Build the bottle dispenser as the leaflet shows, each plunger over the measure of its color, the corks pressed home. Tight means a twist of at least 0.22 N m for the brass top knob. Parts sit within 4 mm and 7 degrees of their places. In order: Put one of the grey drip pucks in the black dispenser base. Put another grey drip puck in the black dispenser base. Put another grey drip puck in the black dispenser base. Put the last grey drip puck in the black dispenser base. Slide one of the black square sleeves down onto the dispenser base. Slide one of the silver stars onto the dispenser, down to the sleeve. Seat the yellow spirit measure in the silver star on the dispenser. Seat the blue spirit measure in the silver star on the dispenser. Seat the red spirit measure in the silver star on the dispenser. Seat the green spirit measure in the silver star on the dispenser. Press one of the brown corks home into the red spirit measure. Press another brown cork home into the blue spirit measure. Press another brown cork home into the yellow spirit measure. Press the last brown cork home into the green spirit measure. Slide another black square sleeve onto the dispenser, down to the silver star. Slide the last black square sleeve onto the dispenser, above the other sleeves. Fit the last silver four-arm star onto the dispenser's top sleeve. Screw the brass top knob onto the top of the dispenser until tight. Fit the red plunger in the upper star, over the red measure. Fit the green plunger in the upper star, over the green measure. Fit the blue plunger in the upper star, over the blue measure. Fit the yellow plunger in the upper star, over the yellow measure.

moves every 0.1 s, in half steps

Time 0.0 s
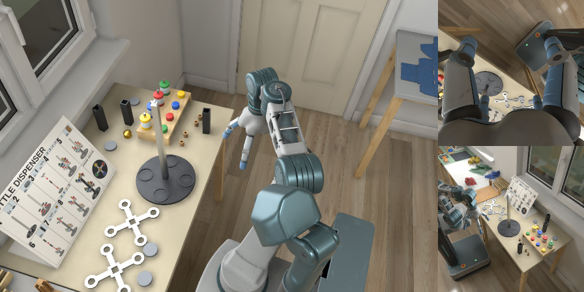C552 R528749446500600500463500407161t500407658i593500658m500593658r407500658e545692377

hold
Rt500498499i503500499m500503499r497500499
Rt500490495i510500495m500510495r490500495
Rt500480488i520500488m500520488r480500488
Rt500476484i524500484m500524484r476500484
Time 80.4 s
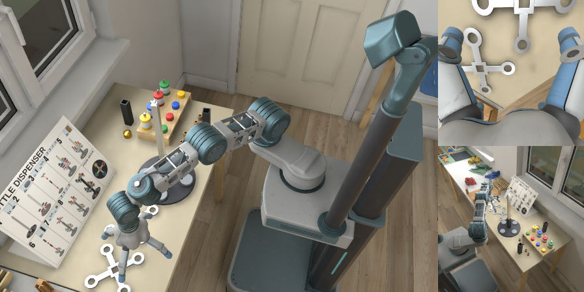C552 R435808382500600501596501473161t500389646i611500646m500611646r389500646e490725425

R494556485e485540490
R495538491e491524492
R497518495e497512497
hold
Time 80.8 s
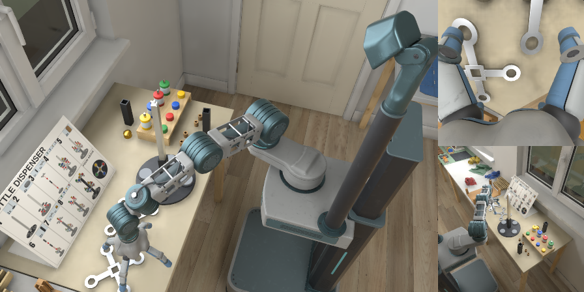C552 R434817379500600500597500474161t500389646i611500646m500611646r389500646e488732423

hold
R502500501500500500500
R501500498
R501508498
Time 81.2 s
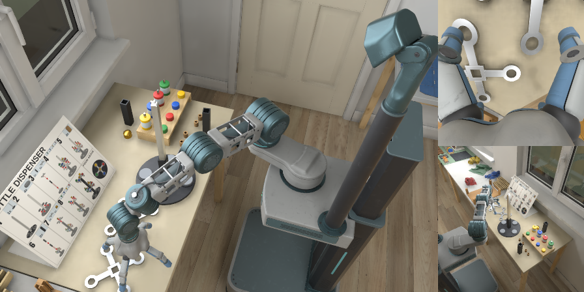C552 R434817379500600500597500474161t500389646i611500646m500611646r389500646e488732423

R500520500
R500530500
R500532500
R502524501t500489493i511500493m500511493r490500493
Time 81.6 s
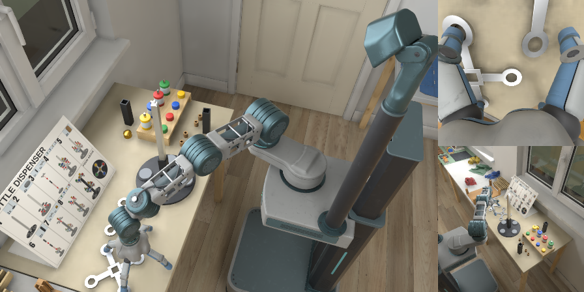C552 R434822379500600500597500474161t500389646i611500646m500611646r389500646e487734422

R503512503
R505504504t500490494r490500493
R505502504t500492494r490500492
R505502504t500491493r488500491
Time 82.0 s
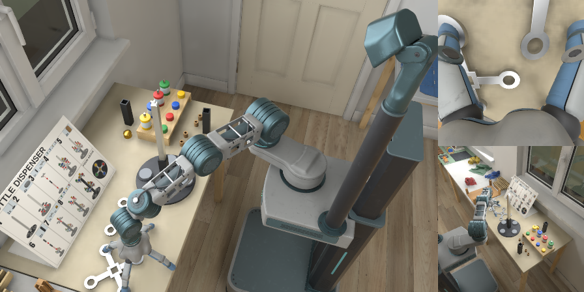C552 R435824380500600500597500474161t500384644i621500640m500620640r386500645e488735423

Rt500490492r487500490
Rt500490491r485500488
Rt500489490r484500487
Rt500488489r482500485
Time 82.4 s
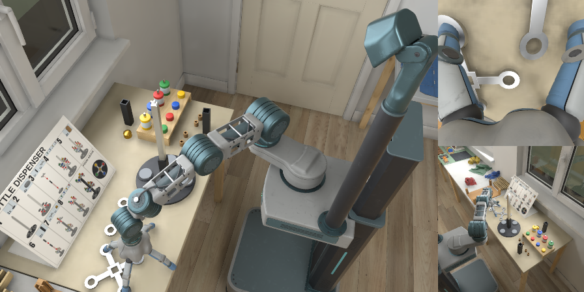C552 R435824380500600499596500474161t500384643i621500639m500620640r386500646e488734423

Rt500487488r481500483
R503504500503500500500t500486487r480500481
Rt500485486r479500479
Rt500484485r478500478
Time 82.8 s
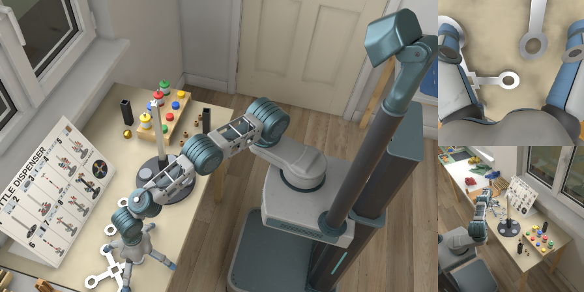C552 R435824380500600499596500473161t500384643i621500639m500620640r386500646e488734423

R500500500t500483484r477500476
R500480500t500482483r476500474
R502456501t500481480r474500471
R503426500t500480479r473500470
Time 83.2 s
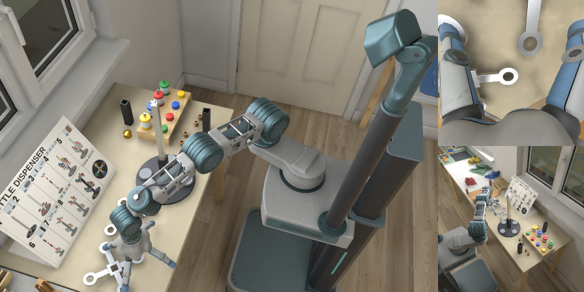C552 R436818380501600500596500474161t500383644i621500639m500620640r386500647e488732423

R504404501500502500500t500480478r472500468e514454511
R507392504500510500500t500482479r473500469e517450514
R513390506500520500500t500484481r474500470e520450517
R516388508499526502500t500486483r475500471
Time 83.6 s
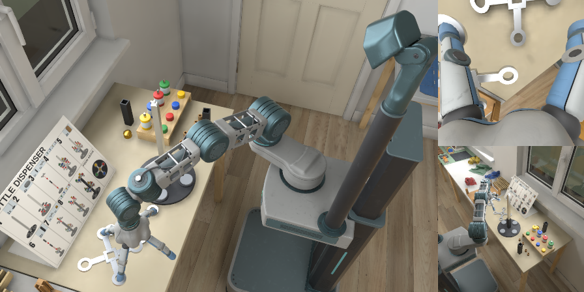C552 R438796381500600500593500464161t500383644i621500639m500620640r387500647e492722426

R521390509500530500500t500488484r476500472
R527394512500532500500t500488485r478500474
R531394513500534500500t500487484r481500476e529450519
R539396519500536500500t500486486r484500478e532442521
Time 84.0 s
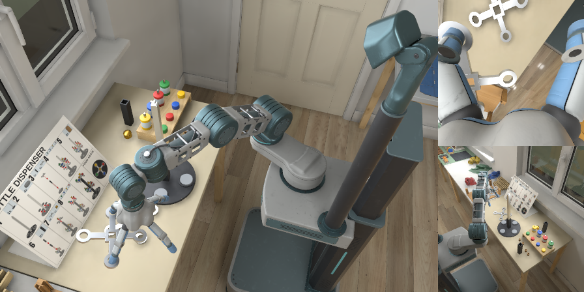C552 R443776383500600500584500446161t500391646i621500639m500620640r379500641e498710430

R541398523500536500500r489500482e536428525
R546400525500534500500t500478482r489500483e541424529
R553406531500530500500t500476480r490500483
R553410536500526500500t500474478r489500483
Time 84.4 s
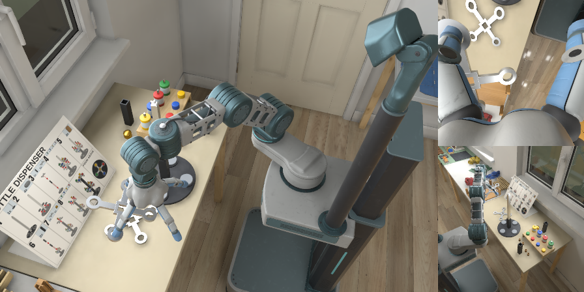C552 R454753390500600500566500425161t500386646i621500639m500620640r383500644e507696436

R555412540501522498500t500474476r486500480
R555414546501514498500t500477475r483500478
R554416550t500481479r480500476
R552420556t500485482r478500474e567412538
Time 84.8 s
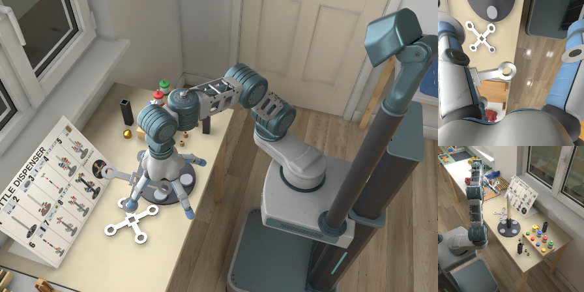C552 R465736400500600500559500419161t500381642i621500639m500620640r389500649e517686445

R551424561t500487484r478500474e573418534
R559424567t500489485r478500474e579448539
R558424577t500489486r480500475
R538434592t500488485r482500477
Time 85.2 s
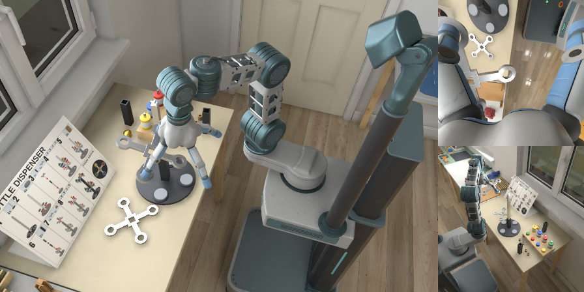C552 R475720414500600499559500419161t500388645i621500639m500620640r381500643e530675454

R523446592t500487487r483500478
R515456595t500481483r487500481
R505466603t500479482r488500482
R492480607t500476479r488500482
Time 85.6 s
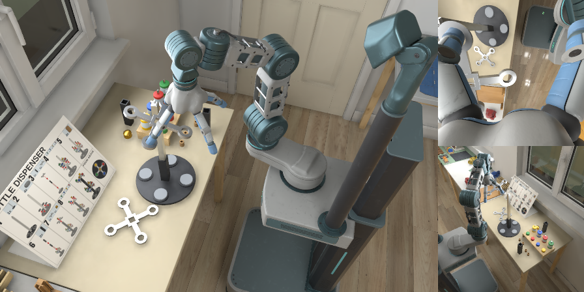C552 R478712435500600499559499419161t500390646i621500639m500620640r379500641e538675462

R481490604t500475479r488500482
R478498593t500476477r485500479
R476504579r480500476
R477508556r480500475
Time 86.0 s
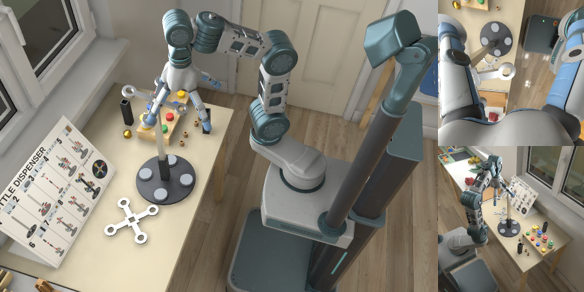C552 R473712454501600499559499419161t500382643i621500639m500620640r388500648e538675467

R483508536t500482480r480500475
R493504518t500484482r479500475
Rt500486483r479500475
Rt500488485r480500475
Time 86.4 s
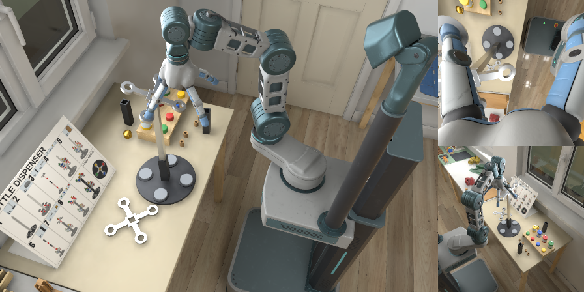C552 R472713457501600500559500419161t500385646i621500639m500620640r384500645e538675468

Rr482500476
Rt500486483r483500478
Rt500487486r483500478
Rt500482484r487500481
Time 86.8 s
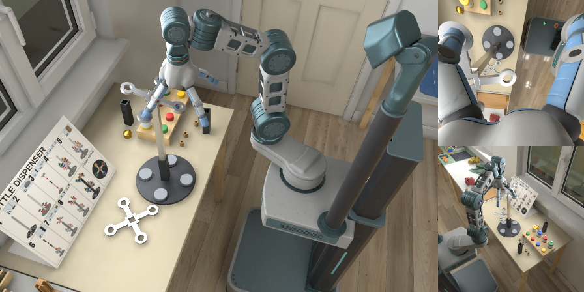C552 R472713457501600500559500419161t500391646i621500639m500620640r378500640e538675468

Rt500478481r489500482
Rt500475479r489500483
Rt500477479r486500480
Rt500480478r482500477
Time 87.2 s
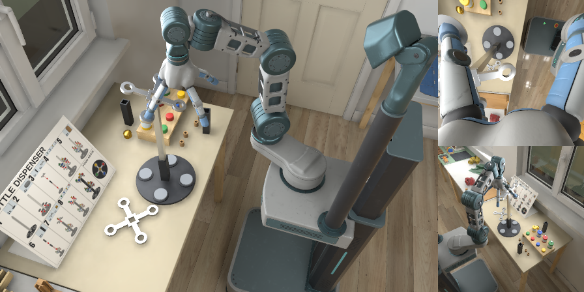C552 R472713457501600500559500419161t500383644i621500639m500620640r387500647e538675468

R499500502500500497500t500484481r481500476
R499504502498498493500t500486483r481500476
R497506500498498490500t500488484r481500476
R497506500499500489500t500489486r481500476
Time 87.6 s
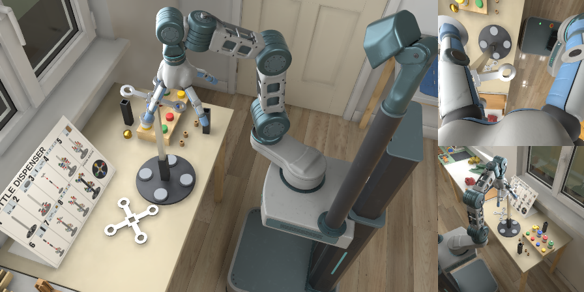C552 R472714457507600499560495420161t500384644i621500639m500620640r385500646e535675467

Rt500489485r481500477
Rt500487487r483500478
Rt500481483r488500482
Rt500478482r490500483
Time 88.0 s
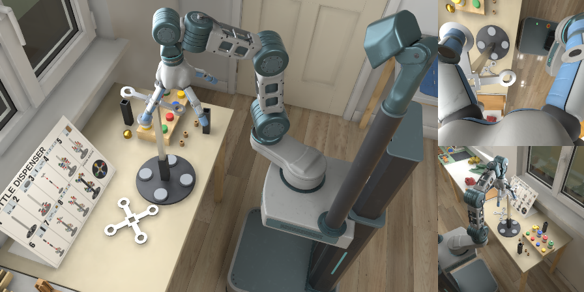C552 R472715457509600499559494420161t500392646i621500639m500620640r378500640e533676467

Rt500476480r489500483
R500500500t500474478r489500483
R502504501t500474476r486500480
R502508501t500477475r483500478
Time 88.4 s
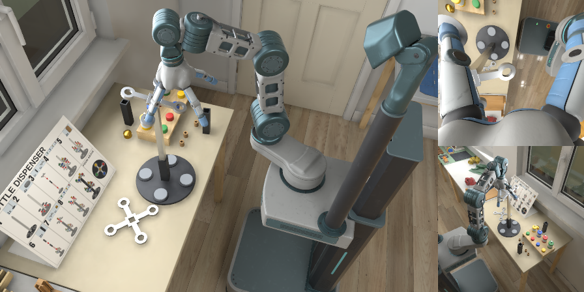C552 R472716457509600499559494420161t500382643i621500639m500620640r388500648e533676467

R500510500t500481479r481500476
R500510500t500485482r479500474
R499512502t500487484r479500475
R500514503t500488485r479500475
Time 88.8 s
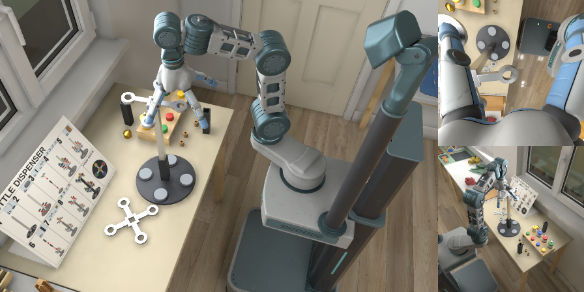C552 R472718457508600499560494420161t500384645i621500639m500620640r386500646e534675467

R500514503t500489485r480500475
R500510500t500488485r482500477
R500510500500500500500t500488487r482500477
R498508496t500482484r487500481
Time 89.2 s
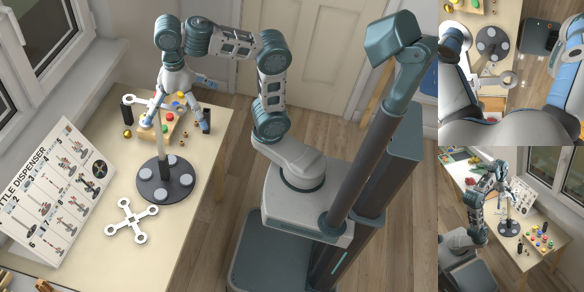C552 R472720458509600499559494419161t500390646i621500639m500620640r379500641e535675467

Rt500479482r488500482
Rt500478481r488500482
Rt500478479r485500480
Rt500481478r482500477
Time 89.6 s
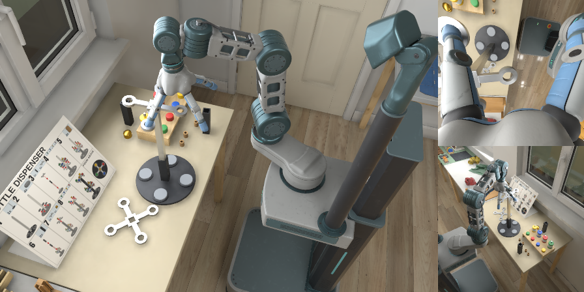C552 R472721457509600499560494420161t500385646i621500639m500620640r385500646e535676467

Rt500482480r483500478
Rt500484482r482500477
Rt500487483r482500477e504498485
Rt500488485r484500478e505496475
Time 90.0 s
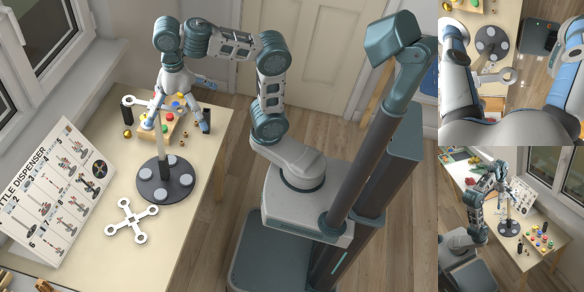C552 R472721458509600499560493420161t500386645i621500639m500620640r383500645e535675466

Rt500486483r484500478e505498473
Rr484500478e505498473
Rt500481483r487500481e504500470
Rt500479482r488500482e503500468
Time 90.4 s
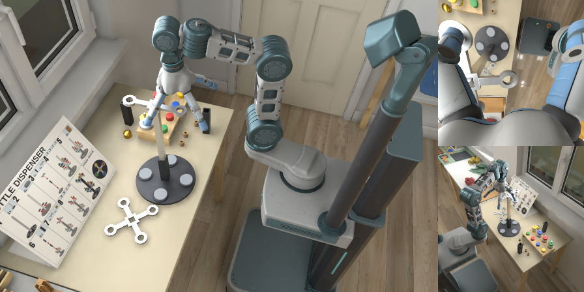C552 R472721458510600499559493419161t500390646i621500639m500620640r380500642e535675460

Rt500477480r487500481e501500467
Rt500478479r485500480e502500466
R500504500t500481478r482500477e504500470
R502520501502500504500t500481479r481500476e514500480
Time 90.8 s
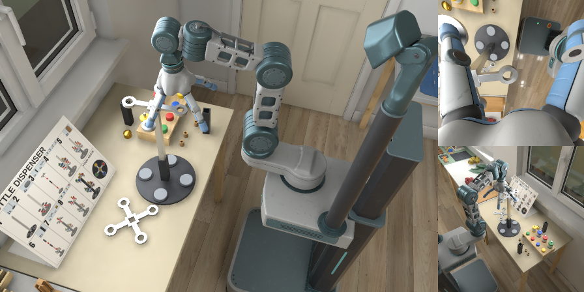C552 R472722457509600499560493420161t500383644i621500639m500620640r386500647e535675453

R502540501501500508500t500483481r481500476
R502564501503500513500t500485482r481500476
R502582501503500513500t500487484r481500476e540504492
R500590500501500511500t500486483r482500477
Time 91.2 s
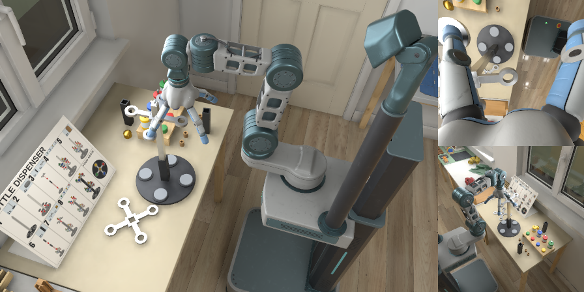C552 R472734458502600500560499420161t500386646i621500639m500620640r384500645e542675452

R500592497t500486483r483500478
R500592500r483500478
R500592497t500482484r486500481
R500592497t500479482r488500482
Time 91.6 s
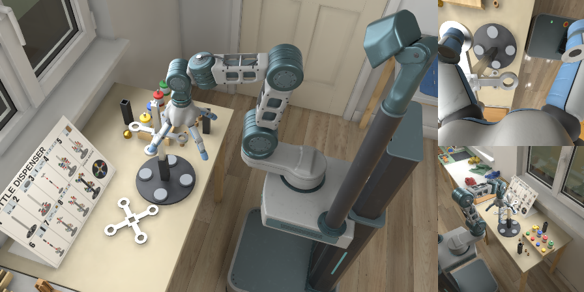C552 R472757458500600500559500419161t500390646i621500639m500620640r379500641e542676452

R500592497t500477481r488500482
R500594497t500476479r488500482
R500592497t500476477r485500480
R500586500r483500477
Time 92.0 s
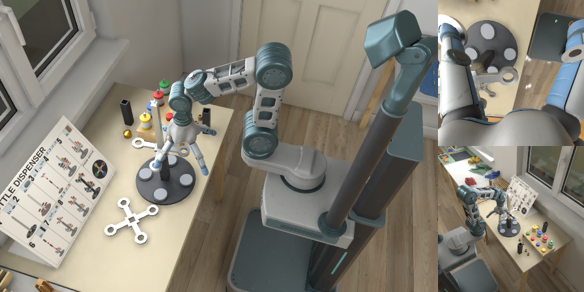C552 R472777457500600500560500420161t500383644i621500639m500620640r386500647e535675453

R500578503t500482479r481500476
R500560503t500484481r480500476
R500540503t500486483r480500476
R500520503t500488484r480500476
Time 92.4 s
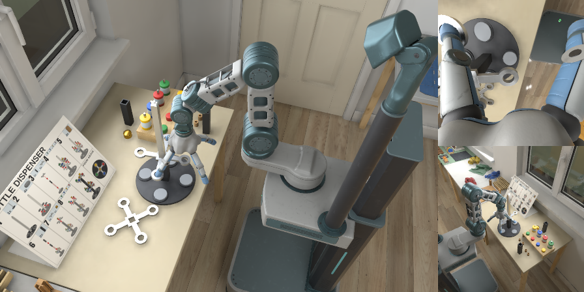C552 R472788457499600500560500420161t500383645i621500639m500620640r386500647e527675454

Rt500489485r481500476
Rr482500477
Rt500486486r484500478
Rr488500482
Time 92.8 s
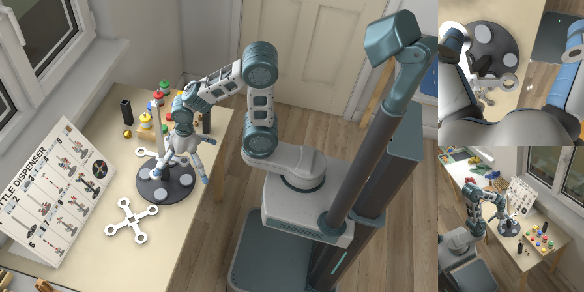C552 R472788458499600500559501419161t500391646i621500639m500620640r379500641e526675454

Rt500494496i494500503m500494503r496500494
R495498496t500496498r498500497
R493496496t500497499i494500504m500494504r499500498
R493492496t500503502i496500503m500496503r504500502
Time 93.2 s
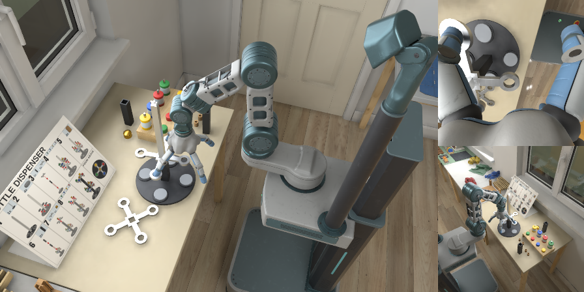C552 R471788458500600500559500420161t500389645i614500644m500614644r382500642e526675454

R493494499t500505503i496500503m500496503r504500503
R496496499t500504503i494500504m500494504r505500504
Rt500496498i500500499m500501500r503500502
Rt500494497i501500499
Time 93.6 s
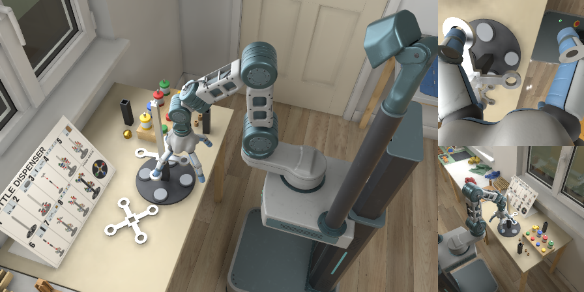C552 R470787457499600500560500420161t500390647i610500646m500611647r387500645e526675454

Rt500494496
Rt500498498
Rm500500499
R500496500t500501500
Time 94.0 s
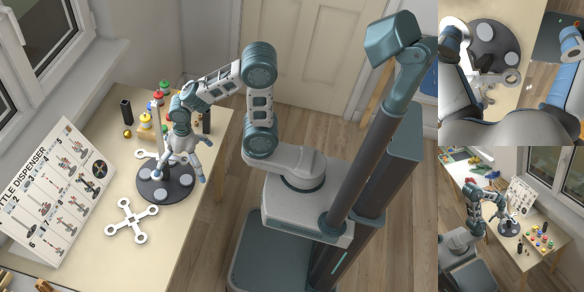C552 R470787457499600500560500420161t500388645i612500645m500613645r387500645e526675454

R500482500
R502466501
R509456502500502500500t500499500
R517452504500506500500t500499500r501500500
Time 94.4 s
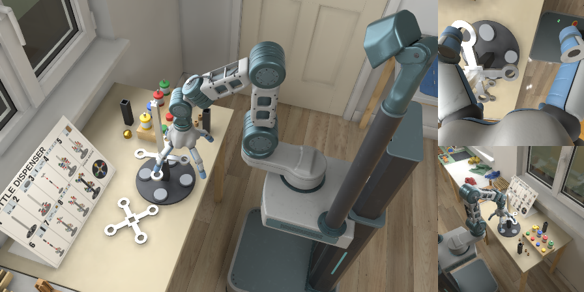C552 R471781458499600500560501420161t500388645i612500645m500612645r387500645e531675453

R523452506500510500500
R526454509500514500500t500505504i495500504m500495504r502500501
R527458512500514500500r505500504
R524460512500514500500t500506504i490500507m500489507r506500504
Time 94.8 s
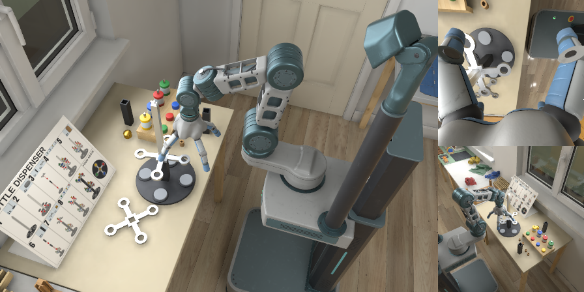C552 R477770460498600500551501414161t500392648i608500648m500609648r390500647e543675453

R523462513500514500500t500506504i494500504m500494504r506500504
R521464515500514500500t500511507i489500507m500489507r512500507
R519466518502514501500t500512507i490500506m500490506r512500507
R515468520502514501500t500511506i490500506m500489506r511500507
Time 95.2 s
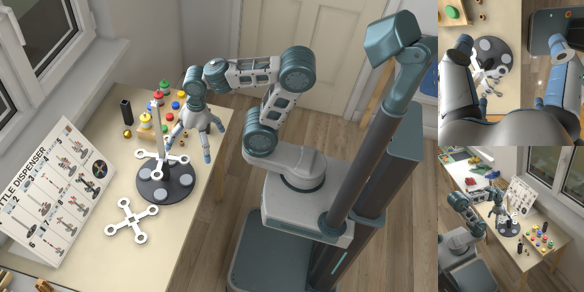C552 R481763463497600501543502410161t500402655i599500654m500599654r400500653e551677453

R511470522500512500500t500510503i489500503m500489503r509500504
R508472525500512500500t500511501i491500501m500490501r509500502
R503476528500514500500i489500500m500494501r511500501
R500478528500514500500t500509500i491500500m500490500r513500500
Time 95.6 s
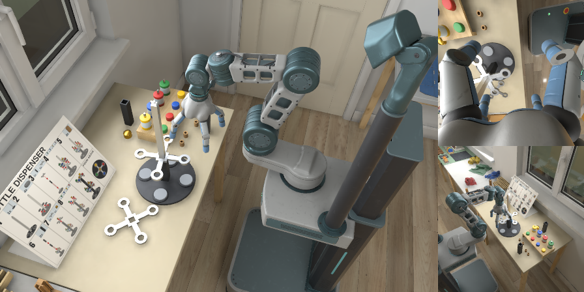C552 R483757469496600501532503405153t500416657i585500658m500587657r413500658e554678452

R491478529500514500500t500505500i489500500m500489500r512500500
R487478531500516503500t500510500i491500500m500488500r511500500
R483478533500518503500t500511500i489500500m500488500r511500500
R479476532502518501500t500507501i492500501m500492501r509500501
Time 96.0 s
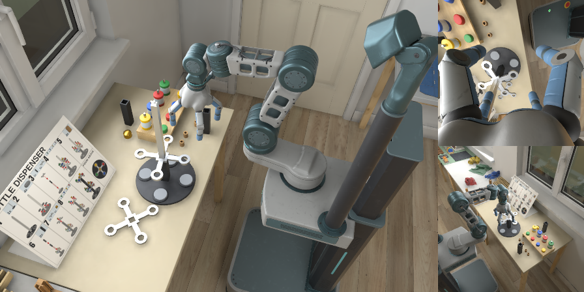C552 R480752475495600502521503402127t500427658i574500658m500573658r427500658e552677453

R472476534502520501500t500503500i496500500m500496500r503500500
R464474535500522503500t500510500i489500500m500491500r509500500
R459472537499524504500m500490499r510500499
R454468537499526504500t500511500i489500500m500489500r511500500
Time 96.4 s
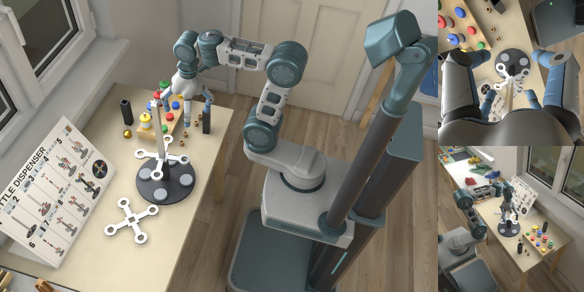C552 R472746483494600502504503400109t500437658i564500658m500564657r436500658e544676455

R448466538499528504500t500511500i489500500m500488500r511500500
R445464538501530506500t500512500i489500500m500488500r512500500
R444460539501532506500t500512500i489500500m500488500r512500500
R443454541499532504500t500512500i488500500m500488500r512500500
